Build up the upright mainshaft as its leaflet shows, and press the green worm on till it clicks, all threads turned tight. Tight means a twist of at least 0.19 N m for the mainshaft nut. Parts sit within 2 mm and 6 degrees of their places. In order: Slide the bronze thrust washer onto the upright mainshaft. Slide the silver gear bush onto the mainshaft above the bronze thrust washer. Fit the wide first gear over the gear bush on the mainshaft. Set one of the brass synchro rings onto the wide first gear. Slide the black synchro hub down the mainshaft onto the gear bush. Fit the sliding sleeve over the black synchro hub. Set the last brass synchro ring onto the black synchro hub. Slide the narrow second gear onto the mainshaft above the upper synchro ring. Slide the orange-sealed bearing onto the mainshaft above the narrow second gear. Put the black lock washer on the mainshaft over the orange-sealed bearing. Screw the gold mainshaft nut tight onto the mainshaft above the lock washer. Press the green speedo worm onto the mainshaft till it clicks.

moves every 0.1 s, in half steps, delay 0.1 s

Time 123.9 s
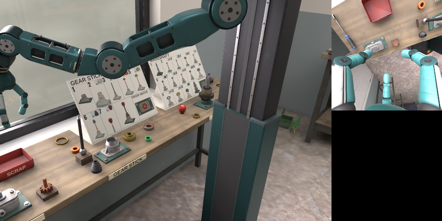C528 R384610450500600500599500486078t500453652i541524652m459524652e465567456

B500500422
B500500422
R500500500 B500500425
B500500430
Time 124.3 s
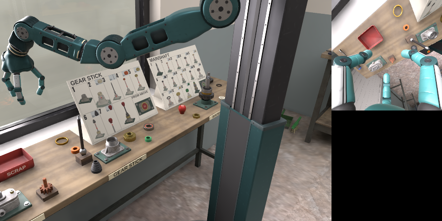C528 R383610490500600500594500465078t500453652i541524652m459524652e463567478

B500500437
B500500447
R500498497 B500500460
B500500473
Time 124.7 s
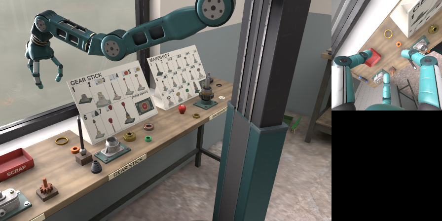C528 R389610521500600500586500449078t500453652i541524652m459524652e465567493

R498500494 B500500487
R498500494
hold
hold
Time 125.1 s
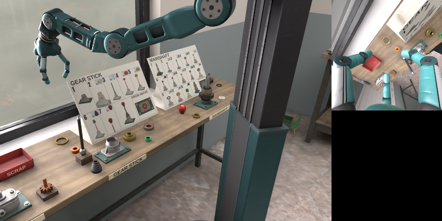C528 R390610526500600500584500446078t500453652i541524652m459524652e466567495

hold
hold
R498516494t500502500i498499500m502499500
R493532487500498500500t500505499i493496499m507496499
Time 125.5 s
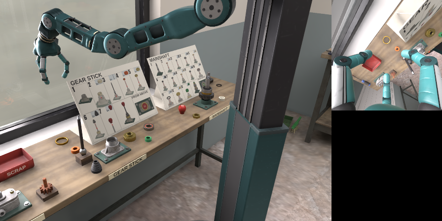C528 R390610526500600500584500446078t500453652i541524652m459524652e466567494

R491548481500496500500t500502500i497498500m503498500
R491554481500496500500t500499500i501501500m499501500
R493548483500496500500
R493534487
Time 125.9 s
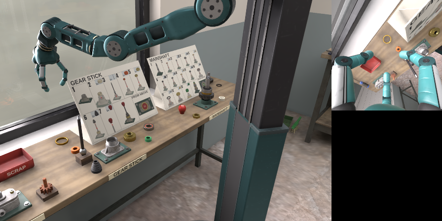C528 R389620522501600500586499448073t500455652i538522652m462522652e466568493

R497518492
hold
hold
hold
